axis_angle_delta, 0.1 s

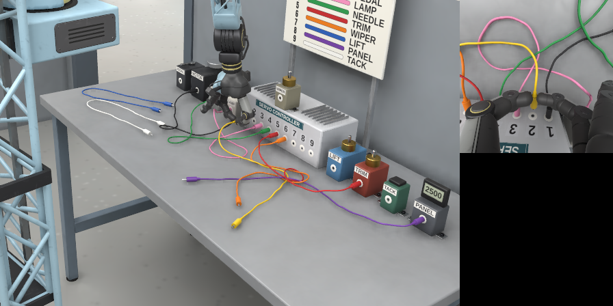R 750 77 53, 13 -2 -99, 12 99 -1, 6, tips 0 -19 157, 30 122 160, 0 10 160, -30 126 155. Camera -596 -1159 866, 65 61 -45, 70 -72 4

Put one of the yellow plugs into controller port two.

position: 0.9 -0.1 -0.3; rotation: 0.52 -0.73 -0.45 0.6; gripper: 0.0; thumb: 0.0 1.0 -0.5; index: 0.0 0.4 -0.4; middle: 0.0 -2.1 -1.4; ring: 0.0 0.0 0.0
